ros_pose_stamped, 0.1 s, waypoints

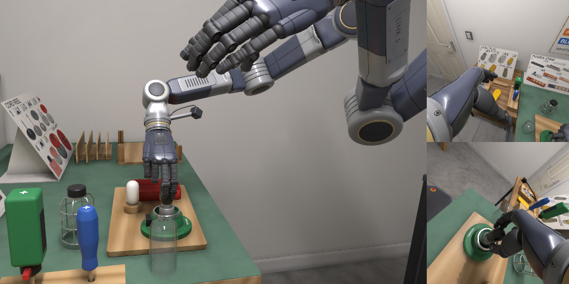R 532 -220 118, -1 -1 -100, -2 100 -1, 37, tips 15 21 124, 24 73 126, 6 73 125, -10 40 64, -22 40 58. L 501 106 423, 42 -47 -78, -80 -59 -7, 96, tips 15 12 123, 21 -106 124, 4 -106 125, -13 -107 122, -28 -104 102. Base. Camera 623 548 423, -25 -94 -23, -97 24 5
right_pose: {position: {x: 0.5317, y: -0.2197, z: 0.1178}, orientation: {x: 0.009, y: -1.000, z: 0.005, w: 0.003}}
right_gripper: {position: 0.0372}
right_thumb: {thumb_x: 0.0153, thumb_y: 0.0207, thumb_z: 0.1242}
right_index: {index_x: 0.0239, index_y: 0.0733, index_z: 0.1258}
right_middle: {middle_x: 0.0058, middle_y: 0.0726, middle_z: 0.1253}
right_ring: {ring_x: -0.0098, ring_y: 0.0405, ring_z: 0.0636}
right_little: {little_x: -0.0218, little_y: 0.0396, little_z: 0.0583}
left_pose: {position: {x: 0.5005, y: 0.1058, z: 0.4226}, orientation: {x: 0.837, y: -0.435, z: 0.311, w: 0.118}}
left_gripper: {position: 0.0960}
left_thumb: {thumb_x: 0.0150, thumb_y: 0.0120, thumb_z: 0.1231}
left_index: {index_x: 0.0211, index_y: -0.1056, index_z: 0.1242}
left_middle: {middle_x: 0.0040, middle_y: -0.1062, middle_z: 0.1253}
left_ring: {ring_x: -0.0126, ring_y: -0.1069, ring_z: 0.1215}
left_little: {little_x: -0.0282, little_y: -0.1044, little_z: 0.1022}
base: {forward: 0.0000, left: 0.0000, turn_left: 0.000}

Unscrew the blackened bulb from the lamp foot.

right_pose: {position: {x: 0.5309, y: -0.2195, z: 0.1181}, orientation: {x: -0.124, y: -0.992, z: 0.001, w: 0.002}}
right_gripper: {position: 0.0366}
right_thumb: {thumb_x: 0.0150, thumb_y: 0.0204, thumb_z: 0.1242}
right_index: {index_x: 0.0239, index_y: 0.0734, index_z: 0.1258}
right_middle: {middle_x: 0.0058, middle_y: 0.0722, middle_z: 0.1253}
right_ring: {ring_x: -0.0099, ring_y: 0.0405, ring_z: 0.0644}
right_little: {little_x: -0.0215, little_y: 0.0396, little_z: 0.0584}
left_pose: {position: {x: 0.4999, y: 0.1054, z: 0.4231}, orientation: {x: 0.837, y: -0.434, z: 0.312, w: 0.118}}
base: {forward: -0.0001, left: -0.0001, turn_left: 0.000}
